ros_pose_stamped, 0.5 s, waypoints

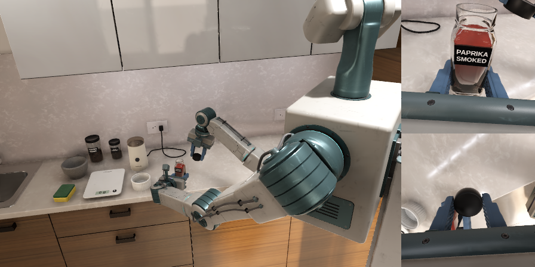R 694 -229 1045, 26 4 -96, -93 -25 -26, 40. L 739 -160 961, 29 -93 -21, -95 -30 0, 41. Camera -77 692 1730, 57 -70 -43, -79 -61 -5
right_pose: {position: {x: 0.6937, y: -0.2290, z: 1.0451}, orientation: {x: -0.786, y: 0.604, z: -0.094, w: 0.095}}
right_gripper: {position: 0.0400}
left_pose: {position: {x: 0.7385, y: -0.1600, z: 0.9611}, orientation: {x: 0.628, y: -0.460, z: 0.504, w: 0.373}}
left_gripper: {position: 0.0415}

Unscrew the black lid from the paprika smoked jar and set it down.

right_pose: {position: {x: 0.6200, y: -0.3440, z: 0.9663}, orientation: {x: -0.444, y: 0.893, z: -0.048, w: 0.050}}
right_gripper: {position: 0.0003}
left_pose: {position: {x: 0.7106, y: -0.1120, z: 1.0211}, orientation: {x: 0.583, y: -0.514, z: 0.472, w: 0.416}}
left_gripper: {position: 0.0319}
